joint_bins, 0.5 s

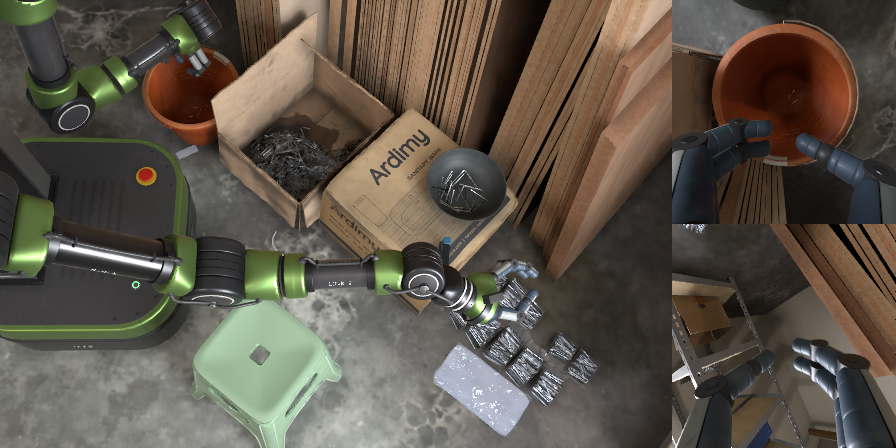R joints 0 45 53 -34 -41 -50, 932 -218 560, 90 30 -32, -20 93 31, 19, tips 0 -19 145, 12 17 146, -12 18 146. L joints 40 -16 109 -39 -104 -82, 232 434 273, -2 -3 -100, -82 57 0, 22, tips 0 20 129, 12 -19 130, -12 -19 131. Torso joints 143. Camera 505 -527 1678, 6 36 -93, 100 -2 6

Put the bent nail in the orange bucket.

128 128 128 128 128 128 38 128 128 128 128 128 128 128 128 128 128 128 135 127 123 124 45 128 128 128 128 128 128 128 128 128 128
